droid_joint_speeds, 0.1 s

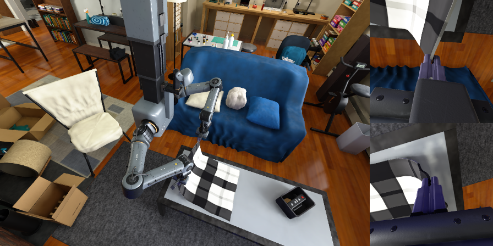R joints 118 68 -121 130 -84 12 61, 327 -335 226, -14 1 -99, -99 4 14, 3. L joints 110 22 -110 121 -69 17 96, 342 73 227, -14 0 -99, -99 4 14, 3. Torso joints 414. Base. Camera 470 -743 1310, -21 64 -74, 93 36 5

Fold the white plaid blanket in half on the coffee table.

[0.01, 0.01, 0.00, 0.00, -0.01, 0.00, -0.01, 1.00, 0.00, -0.01, 0.00, -0.01, 0.00, 0.00, 0.00, 1.00, 0.000, 0.272, -0.005, 0.00]
